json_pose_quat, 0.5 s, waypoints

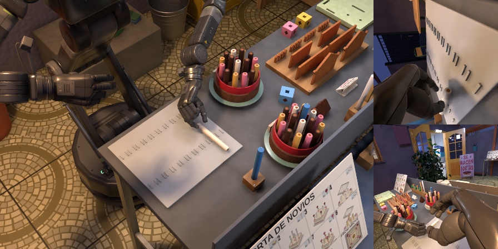R 411 -248 1157, -15 78 -61, 88 39 28, 24, tips 15 27 124, 23 66 126, 7 66 125, -10 40 66, -21 39 60. L 504 17 842, 78 0 -63, 0 100 -1, 11, tips 15 -29 124, 15 -66 125, 6 -43 74, -10 -41 66, -22 -39 59. Base. Camera 1104 -602 1932, -45 42 -79, 68 73 0
{"right": {"position": [0.411, -0.248, 1.157], "rotation": [0.285, -0.437, -0.783, -0.339], "gripper": 0.024, "thumb": [0.015, 0.027, 0.124], "index": [0.023, 0.066, 0.126], "middle": [0.007, 0.066, 0.125], "ring": [-0.010, 0.040, 0.066], "little": [-0.021, 0.039, 0.060]}, "left": {"position": [0.504, 0.017, 0.842], "rotation": [0.429, -0.001, 0.903, -0.003], "gripper": 0.011, "thumb": [0.015, -0.029, 0.124], "index": [0.015, -0.066, 0.125], "middle": [0.006, -0.043, 0.074], "ring": [-0.010, -0.041, 0.066], "little": [-0.022, -0.039, 0.059]}, "base": [0.000, 0.000, 0.000]}

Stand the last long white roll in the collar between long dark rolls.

{"right": {"rotation": [0.284, -0.437, -0.783, -0.339], "middle": [0.007, 0.065, 0.125]}, "left": {"position": [0.503, 0.017, 0.825], "gripper": 0.010, "thumb": [0.015, -0.028, 0.124], "index": [0.015, -0.065, 0.125], "middle": [0.006, -0.044, 0.074], "little": [-0.021, -0.039, 0.059]}}
